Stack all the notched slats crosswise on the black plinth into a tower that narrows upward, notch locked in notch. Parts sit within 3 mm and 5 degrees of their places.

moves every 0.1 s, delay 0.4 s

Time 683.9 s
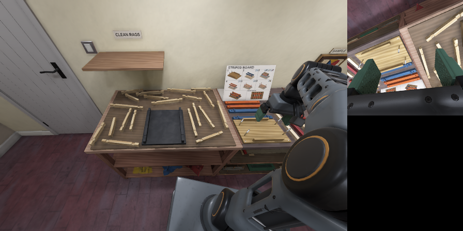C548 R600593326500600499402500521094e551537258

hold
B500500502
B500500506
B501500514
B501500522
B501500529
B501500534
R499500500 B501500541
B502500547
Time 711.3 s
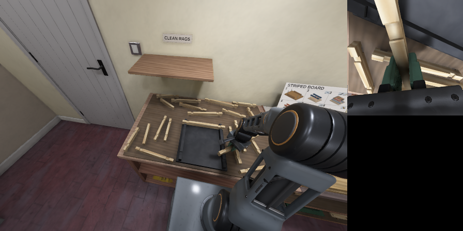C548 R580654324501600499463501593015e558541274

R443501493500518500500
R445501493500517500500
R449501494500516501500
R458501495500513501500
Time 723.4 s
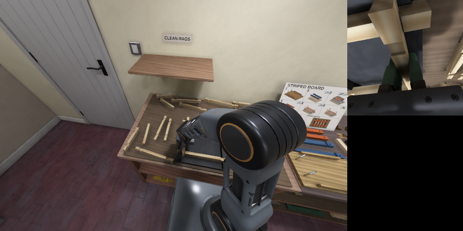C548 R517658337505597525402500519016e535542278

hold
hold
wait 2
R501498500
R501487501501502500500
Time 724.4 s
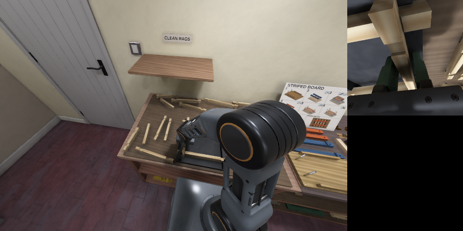C548 R517658337505597525402500519028e535542278

R532492538508517502500
R534500541508517503500
R535501542509516503500
R535500541510516504500
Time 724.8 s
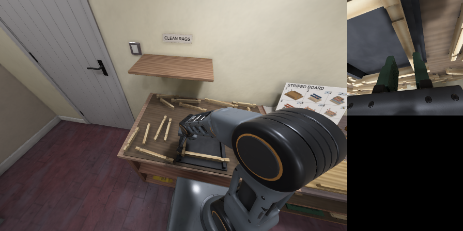C548 R521646341507595530405496532028e539539270

R535500542510516504500
R535500542510516505500
R535500542510515505500
R534500542510515505500
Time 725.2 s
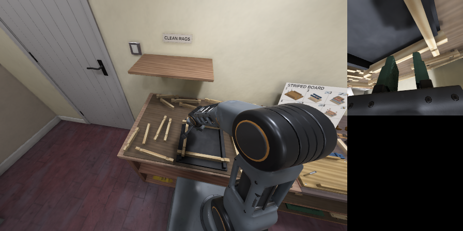C548 R535644357511591539416488553028e541541277

R534501542510515506500
R534501542511515506500
R535501541511514506500
R535501542511514507500
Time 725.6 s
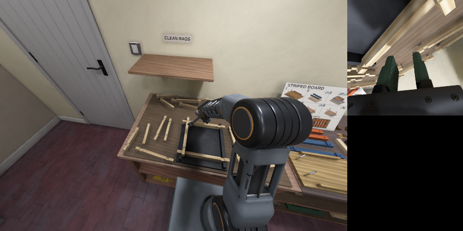C548 R549643375515586548431474568028e545545287

R534501543511514508500
R534501543511514508500
R534501542512513508500
R534501542512513508500
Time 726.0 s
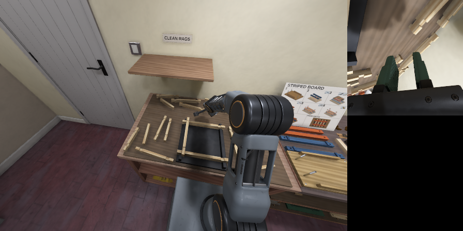C548 R563644392519580557450458576028e550552297

R534501542512513509500
R533501543512512509500
R534501543512511509500
R534501543512511509500
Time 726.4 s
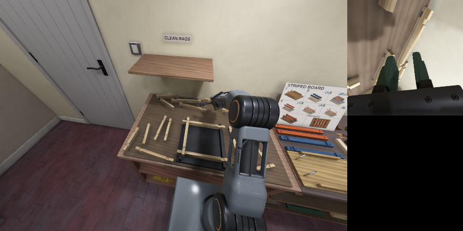C548 R577644409522573565471442576028e555561307

R533503541512511510500
R528513535512510510500
R521522527511509509500
R512527517509507507500
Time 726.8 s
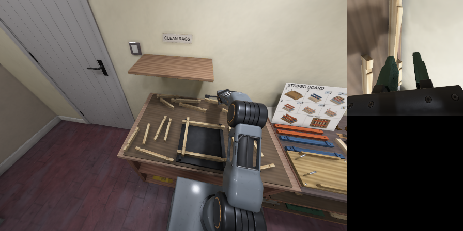C548 R591644427526565572492427568028e562575317

R505526508507505505500
R501517502
R500506501502500501500
hold
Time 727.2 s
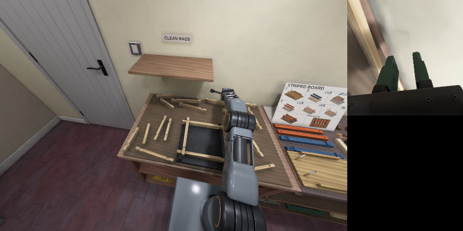C548 R603649441528557577513418556028e567597325

R500501500500500500500
hold
hold
R500500500500500500472
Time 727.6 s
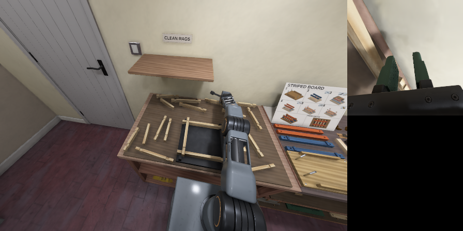C548 R605656444529553580519415550028e568605326

hold
hold
hold
hold
hold
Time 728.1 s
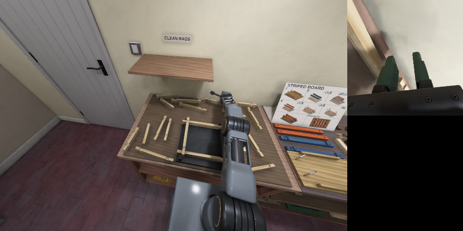C548 R605656444529553580519415550028e568605326

hold
hold
R500501500
R499507499499500500500
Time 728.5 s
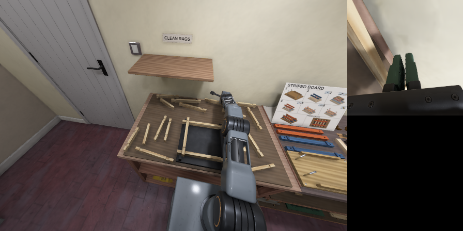C548 R605656444529553580519415550002e568605326

R499513499498500501500
R499516500498500501500
R499514500498500501500
R499513500
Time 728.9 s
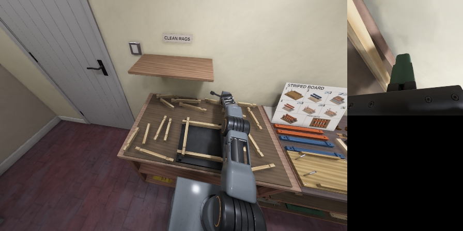C548 R605656444529553579519415550000e568606326

R500509500499500500500
R500509500
R500506499
R499504497498500501500
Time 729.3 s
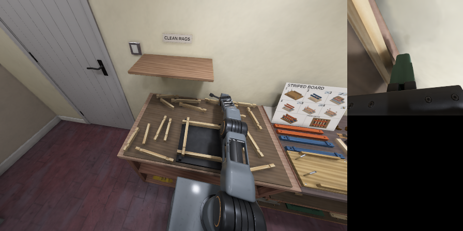C548 R604662443528556578520417552000e568610326

R498502494495500502500
R497503491493500503500
R496503489491500503500
R495503486489500504500
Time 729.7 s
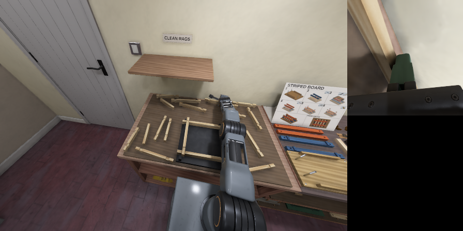C548 R604665443529556577520417553000e568613327

R494503484488500505500
R494503483488500505500
R494503484488500504500
R494502486489500504500
